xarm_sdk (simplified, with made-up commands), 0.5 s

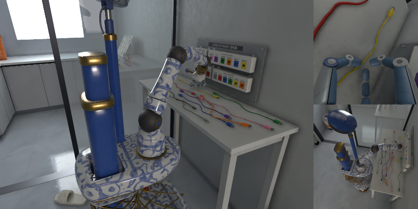R 571 382 20, 18 59 -79, 94 12 31, 22, tips 0 -19 133, 16 9 132, -16 10 133. Base. Camera -236 -756 443, 37 84 -39, 91 -40 -1
arm.set_servo_cartesian([570.7, 381.8, 20.0, 158.5, -31.9, 109.3])
arm.set_gripper_position(129)
arm.move_thumb(0.0, -19.0, 132.5)
arm.move_index(16.0, 9.3, 132.4)
arm.move_middle(-16.2, 9.6, 132.6)
base.move(0.0, 0.0, 0.0)

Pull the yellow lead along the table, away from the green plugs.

arm.set_servo_cartesian([572.1, 386.0, 6.0, 158.3, -32.0, 109.5])
arm.set_gripper_position(132)
arm.move_thumb(0.0, -19.9, 132.9)
arm.move_index(16.5, 9.7, 132.0)
arm.move_middle(-16.9, 9.2, 132.3)
base.move(0.1, 0.1, 0.0)
